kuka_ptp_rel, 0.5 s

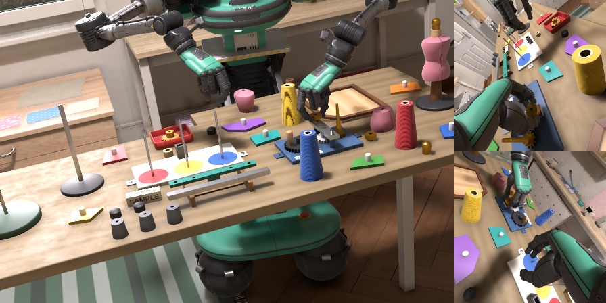R joints 75 58 -65 108 80 -62 2, 517 -134 141, 0 0 -100, 71 71 0, 30, tips 15 24 125, 24 69 125, 6 69 126, -10 40 66, -22 39 60. L joints 86 38 -85 76 107 -58 -46, 570 114 67, 0 -1 -100, -25 97 -1, 21, tips 16 -28 124, 24 -64 125, 6 -65 125, -10 -42 56, -22 -42 51. Torso joints 225. Camera 2001 -187 671, -91 4 -42, 11 98 -14

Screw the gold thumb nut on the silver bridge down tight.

R: PTP_REL {A1 0.13, A2 -0.06, A3 0.05, A4 -0.02, A5 0.03, A6 -0.14, A7 0.04}
R: GRIP(30.1)
L: PTP_REL {A1 2.88, A2 -27.03, A3 2.58, A4 -45.67, A5 4.94, A6 -37.27, A7 -58.00}
L: GRIP(6.4)
L: SET_thumb({thumb_x -1.5, thumb_y 0.2, thumb_z -0.1})
L: SET_index({index_x -0.2, index_y 0.1, index_z 0.0})
L: SET_ring({ring_x 0.4, ring_y -1.7, ring_z -0.8})
SET_torso({t1 -0.9})
